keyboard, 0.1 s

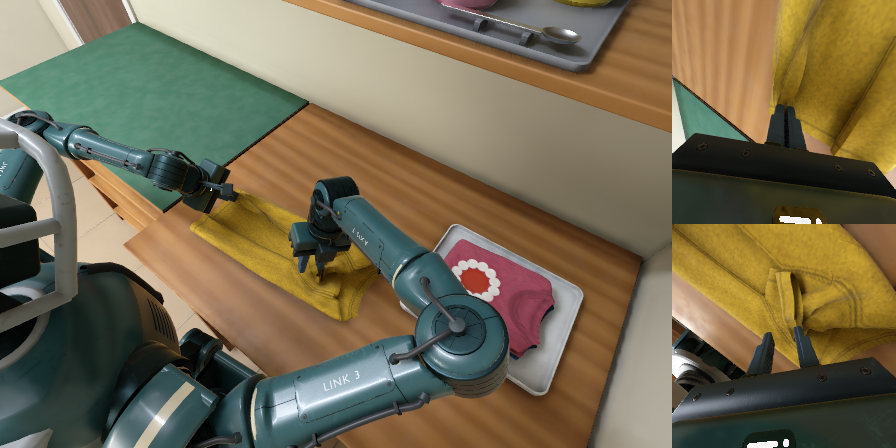R -59 635 362, -26 96 -6, 92 27 29, 29. L -268 659 574, 30 85 44, -46 53 -71, 3. Base. Camera 1492, -1 81 59, 100 1 0

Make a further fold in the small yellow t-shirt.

R> d4 f2 w2 k1 e1 j1 x2 L> x1
